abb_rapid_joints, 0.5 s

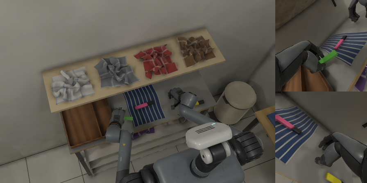R joints 5 34 -36 104 4 -59 47, 534 -197 49, 0 0 -100, 100 -1 0, 38, tips 17 19 123, 26 74 125, 6 74 124, -15 74 121. L joints -10 17 -23 110 14 -39 -2, 522 131 73, 28 -15 -95, -86 40 -32, 19, tips 17 -29 123, 25 -64 124, 6 -65 124, -14 -64 121. Torso joints 706. Base. Camera -73 291 1501, 44 -19 -88, -34 -94 3
T_ROB_R: MoveAbsJ [5.0,34.5,-35.9,103.6,4.4,-58.8,47.3], vmax, fine, tool0;
T_ROB_R: g_MoveTo 38.3;
T_ROB_R: Set_thumb [16.8,19.3,123.3];
T_ROB_R: Set_index [26.0,74.2,124.8];
T_ROB_R: Set_middle [5.6,74.0,124.3];
T_ROB_R: Set_ring [-15.0,74.3,121.4];
T_ROB_L: MoveAbsJ [-9.7,16.9,-23.1,110.2,14.2,-39.0,-1.8], vmax, fine, tool0;
T_ROB_L: g_MoveTo 18.9;
T_ROB_L: Set_thumb [16.5,-29.4,122.9];
T_ROB_L: Set_index [25.1,-64.5,124.4];
T_ROB_L: Set_middle [5.6,-65.0,124.4];
T_ROB_L: Set_ring [-14.1,-64.3,121.1];
Set_torso [705.5];
Set_base [0.0,0.0,0.0];

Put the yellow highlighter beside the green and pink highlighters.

T_ROB_R: MoveAbsJ [-3.9,44.0,-29.2,108.4,10.7,-52.6,44.6], vmax, fine, tool0;
T_ROB_R: g_MoveTo 38.5;
T_ROB_R: Set_thumb [16.9,19.1,123.3];
T_ROB_R: Set_index [25.7,74.3,124.8];
T_ROB_R: Set_middle [5.6,74.1,124.3];
T_ROB_R: Set_ring [-14.8,74.4,121.4];
T_ROB_L: MoveAbsJ [-9.7,16.8,-23.2,110.0,14.1,-38.9,-1.8], vmax, fine, tool0;
T_ROB_L: g_MoveTo 3.6;
T_ROB_L: Set_thumb [16.1,-37.7,120.9];
T_ROB_L: Set_index [25.1,-59.0,122.6];
T_ROB_L: Set_middle [5.6,-62.5,123.1];
T_ROB_L: Set_ring [-14.2,-61.6,120.3];
Set_torso [706.6];
